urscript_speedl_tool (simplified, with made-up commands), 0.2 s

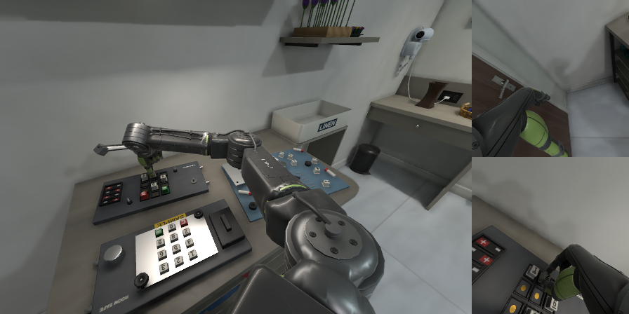R -323 426 510, 0 100 0, -39 0 92, 6, tips 16 32 124, 16 60 126, 7 45 63, -10 43 56, -22 42 51. L -555 250 -236, 0 100 0, 81 0 -58, 96, tips 15 12 123, 21 -106 124, 4 -106 125, -13 -107 122, -28 -104 102. Base. Head -54 35. Camera 475, 0 58 82, 100 0 0

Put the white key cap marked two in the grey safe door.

right: speedl(in_tool([-0.004, -0.002, 0.000, 0.00, 0.00, 0.00]), a=5)
right: rq_move(255)
right: set_thumb([0.000, 0.000, 0.000])
right: set_index([0.000, 0.000, 0.000])
right: set_middle([0.000, 0.000, 0.000])
right: set_ring([0.000, 0.000, 0.000])
right: set_little([0.000, 0.000, 0.000])
left: speedl(in_tool([0.000, 0.000, 0.000, 0.00, 0.00, 0.00]), a=5)
left: rq_move(0)
left: set_thumb([0.000, 0.000, 0.000])
left: set_index([0.000, 0.000, 0.000])
left: set_middle([0.000, 0.000, 0.000])
left: set_ring([0.000, 0.000, 0.000])
left: set_little([0.000, 0.000, 0.000])
set_base([0.000, 0.000, 0.00])
set_head([0.00, 0.00])
